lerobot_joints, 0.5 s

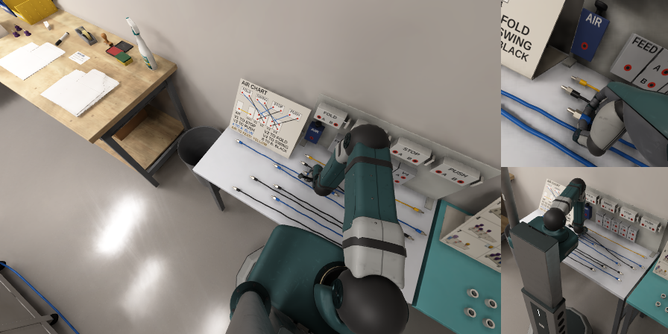R joints -17 84 98 -43 28, 527 176 847, 3 31 -95, 100 -9 0, 1, tips 18 34 106, 19 57 107, 7 43 65. Torso joints 915. Base. Camera -7 204 1846, 38 22 -90, 50 -86 0
{"j1.pos": -17.2, "j2.pos": 84.2, "j3.pos": 98.2, "j4.pos": -42.8, "j5.pos": 28.4, "grip.pos": 1, "thumb_x.pos": 18.1, "thumb_y.pos": 34.2, "thumb_z.pos": 105.5, "index_x.pos": 18.6, "index_y.pos": 57.4, "index_z.pos": 106.6, "middle_x.pos": 6.6, "middle_y.pos": 43.3, "middle_z.pos": 64.8, "t1.pos": 915.2, "forward.pos": 0.0, "left.pos": 0.0, "turn_left.pos": 0.0}

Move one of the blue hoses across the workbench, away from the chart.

{"j1.pos": -20.9, "j2.pos": 77.4, "j3.pos": 105.1, "j4.pos": -43.4, "j5.pos": 29.1, "grip.pos": 0, "thumb_x.pos": 18.6, "thumb_y.pos": 40.2, "thumb_z.pos": 103.7, "index_x.pos": 19.5, "index_y.pos": 51.5, "index_z.pos": 104.7, "middle_x.pos": 6.5, "middle_y.pos": 45.3, "middle_z.pos": 62.4, "t1.pos": 915.2, "forward.pos": 0.0, "left.pos": 0.0, "turn_left.pos": 0.0}
